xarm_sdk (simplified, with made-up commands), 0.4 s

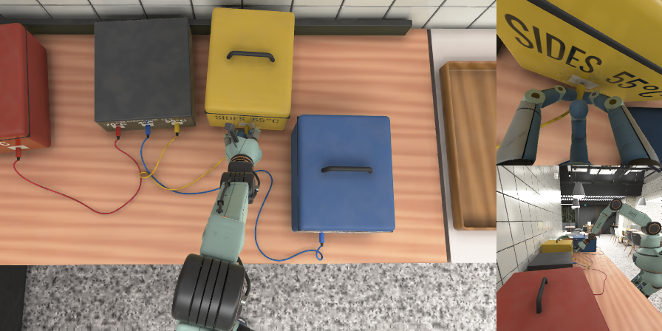R 659 151 47, 68 21 -70, 26 -96 -3, 13, tips 0 -12 138, 1 10 144, 18 -11 96. Base. Camera 377 38 1192, 17 6 -98, 41 -91 2
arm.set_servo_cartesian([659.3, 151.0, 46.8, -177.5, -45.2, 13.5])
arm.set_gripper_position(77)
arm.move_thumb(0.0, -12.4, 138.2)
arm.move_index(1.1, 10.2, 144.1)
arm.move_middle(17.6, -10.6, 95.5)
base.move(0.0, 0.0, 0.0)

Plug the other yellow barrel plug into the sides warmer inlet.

arm.set_servo_cartesian([660.3, 153.8, 47.0, -177.3, -45.4, 9.8])
arm.set_gripper_position(0)
arm.move_thumb(0.0, -3.0, 132.9)
arm.move_index(-0.5, -4.9, 139.4)
arm.move_middle(17.7, -10.7, 95.5)
base.move(0.1, 0.2, 0.0)
